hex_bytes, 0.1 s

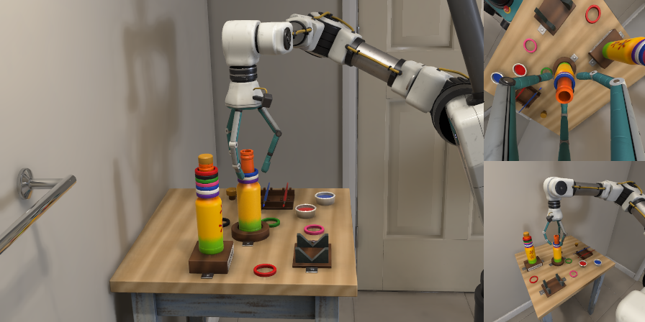R -8 476 1444, 0 100 0, -100 0 -9, 59, tips 0 -36 199, 31 18 199, -31 18 199. Camera 636, -1 30 95, 100 5 0

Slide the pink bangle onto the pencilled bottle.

8008007B3800800800A9D800800800800800800800800800
